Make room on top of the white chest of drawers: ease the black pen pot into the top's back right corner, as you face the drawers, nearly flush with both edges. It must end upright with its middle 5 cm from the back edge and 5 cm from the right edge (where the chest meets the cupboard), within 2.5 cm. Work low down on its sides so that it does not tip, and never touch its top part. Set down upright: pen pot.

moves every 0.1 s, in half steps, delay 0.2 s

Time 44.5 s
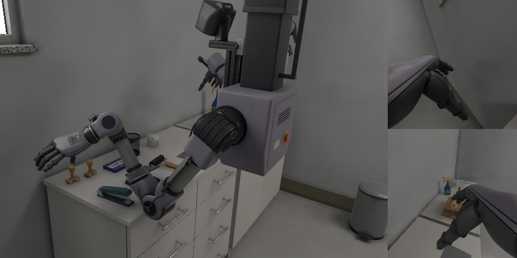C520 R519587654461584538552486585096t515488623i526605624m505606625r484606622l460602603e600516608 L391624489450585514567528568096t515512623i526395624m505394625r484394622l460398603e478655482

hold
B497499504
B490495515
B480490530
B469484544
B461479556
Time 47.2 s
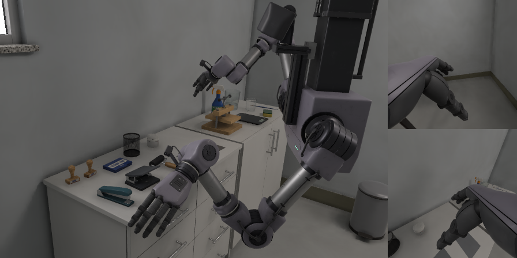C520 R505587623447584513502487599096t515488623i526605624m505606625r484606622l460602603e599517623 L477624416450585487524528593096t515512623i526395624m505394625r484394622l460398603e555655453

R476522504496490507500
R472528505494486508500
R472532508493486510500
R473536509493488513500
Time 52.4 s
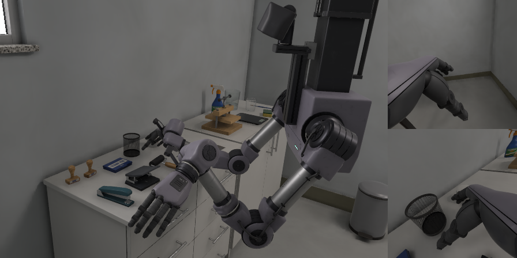C520 R447655609428570504506500600096t515488623i526605624m505606625r484606622l460602603e554651567 L477624416450585487524529593096t515512623i526395624m505394625r484394622l460398603e556655453

R459516501
R465512501
R470508501
R476506501
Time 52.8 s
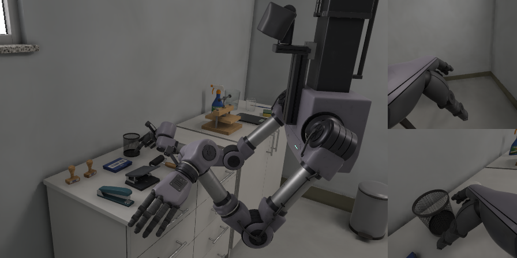C520 R438658609428570504506500600096t515488623i526605624m505606625r484606622l460602603e549646567 L477624416450585487524529593096t515512623i526395624m505394625r484394622l460398603e556655453

R484504501
R490502501
hold
hold
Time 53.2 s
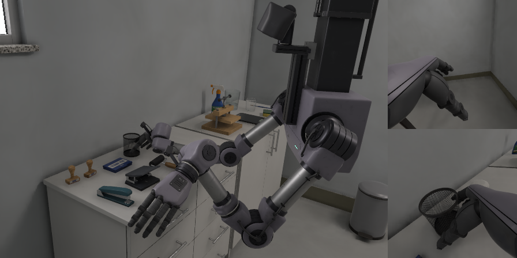C520 R434659610428570504506500600096t515488623i526605624m505606625r484606622l460602603e546644568 L477624416450585487524528593096t515512623i526395624m505394625r484394622l460398603e556655453

hold
Rt500503501i500497501m500497500r500497500l501498501
Rt500507501i499493501m500493500r501493500l501495503
Rt500510501i499491501m500490500r501490500l502493503
Rt500510500i499490500m500489500r501490500l501494503
Rt500510500i499491500m500489500r501490500l501494503
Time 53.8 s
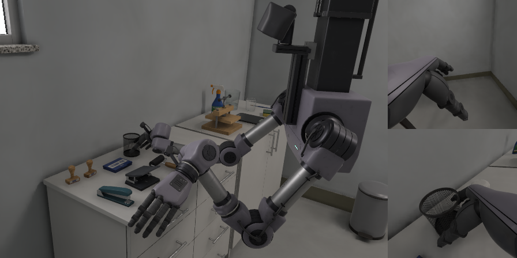C520 R434659610428570504506500600089t515495624i525598626m505600625r485599622l461597606e546643568 L477624416450585487524528593096t515512623i526395624m505394625r484394622l460398603e556655453

Rt500501500i500501500m500499500r501494500l501495502
Rt500507501i500497500m500498500r501494500l502493502
Rt500511500i500494500m500498500
Rt500514500i499492500m500496500r500497500
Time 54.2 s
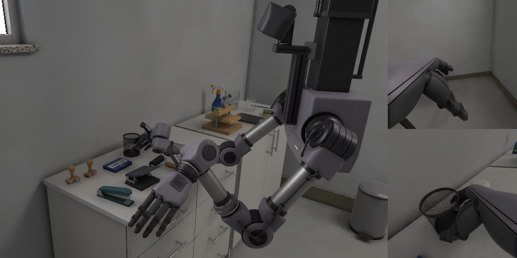C520 R434659610428570504506500600077t515502625i525593626m505593625r485589622l463589609e546643568 L477624416450585487524528593096t515512623i526395624m505394625r484394622l460398603e556655453

Rl500499500
Rt501511500i499491500m500496500r500498500l500498500
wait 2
Rm500497500
hold
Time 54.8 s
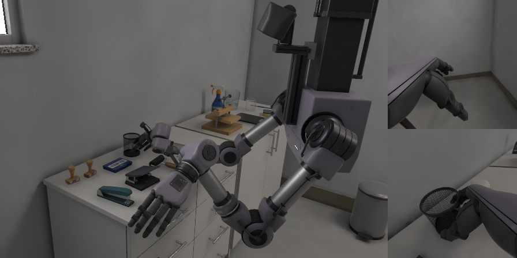C520 R434659610428570504506500600071t515505625i525592625m505590625r486585622l464585609e546643568 L477624416450585487524528593096t515512623i526395624m505394625r484394622l460398603e556655453

R503500497
R510500496
R523500495500502500500
R535500496500504500500
R552500500500506500500
R568500504500508500500
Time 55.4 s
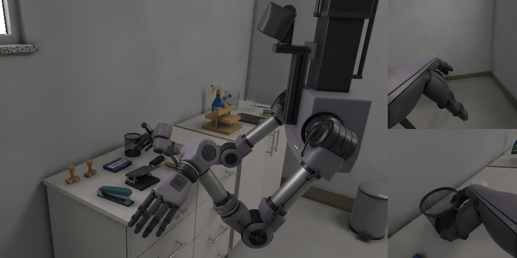C520 R438659609428570505507500600071t515505625i525592625m505589625r486585622l464585609e549647567 L477624416450585487524528593096t515512623i526395624m505394625r484394622l460398603e556655453

R572500511500508500500
R575500520501508501500
R574500528501508501500
R574500534500510500500
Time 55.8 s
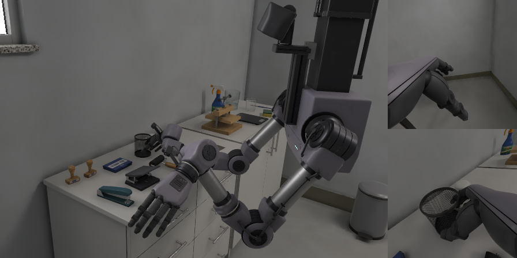C520 R452659610429570508512500599071t514505625i525592625m505589625r486585622l464585609e560655566 L477624416450585487524528593096t515512623i526395624m505394625r484394622l460398603e556655453

R569500539500510500500
R566500545500508500500
R563500551500508500500t502511500
R560500556501508499500
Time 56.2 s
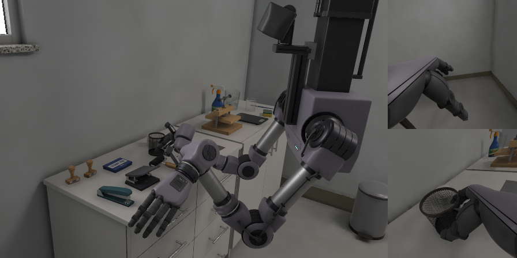C520 R468659618429569513519500598071t515505625i525592625m505589625r486585622l464585609e571661572 L477624416450585487524528593096t515512623i526395624m505394625r484394622l460398603e556655453

R554500559501508499500
R550500563500508500500
R544500566500508500500
R538500571500508500500
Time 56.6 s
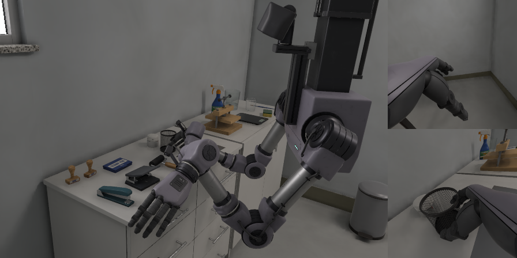C520 R480659630430569517524500597071t515505625i525592625m505589625r486585622l464585609e581663584 L477624416450585487524528593096t515512623i526395624m505394625r484394622l460398603e556655453

R533500574499508499500
R528500576500508497500
R523500575501508499500
R517500578500508500500
